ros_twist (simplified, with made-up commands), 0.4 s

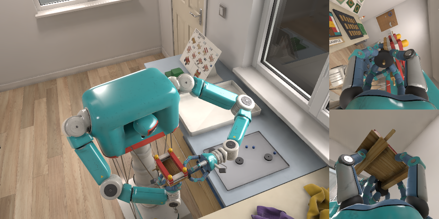R 384 0 303, -1 0 100, 100 0 1, 93, tips 0 -53 123, 39 0 123, 0 53 123, -41 0 124. L 427 58 308, 1 -100 -1, 39 0 92, 38, tips 0 25 123, 26 0 122, 0 -27 122, -26 0 122. Base. Camera 919 -254 1203, -66 31 -68, 48 88 -6

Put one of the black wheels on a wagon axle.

right_twist: {linear: {x: 0.000, y: 0.000, z: 0.000}, angular: {x: 0.00, y: 0.00, z: 0.00}}
right_gripper: {position: 0.078}
right_thumb: {thumb_x: 0.000, thumb_y: 0.000, thumb_z: 0.000}
right_index: {index_x: 0.000, index_y: 0.000, index_z: 0.000}
right_middle: {middle_x: 0.000, middle_y: 0.000, middle_z: 0.000}
right_ring: {ring_x: 0.000, ring_y: 0.000, ring_z: 0.000}
left_twist: {linear: {x: 0.000, y: 0.007, z: -0.002}, angular: {x: 0.00, y: 0.00, z: 0.00}}
left_gripper: {position: 0.046}
left_thumb: {thumb_x: 0.000, thumb_y: 0.029, thumb_z: 0.006}
left_index: {index_x: 0.032, index_y: 0.000, index_z: 0.007}
left_middle: {middle_x: 0.000, middle_y: -0.036, middle_z: 0.009}
left_ring: {ring_x: -0.034, ring_y: 0.000, ring_z: 0.008}
cmd_vel: {linear: {x: 0.000, y: 0.000}, angular: {z: 0.000}}
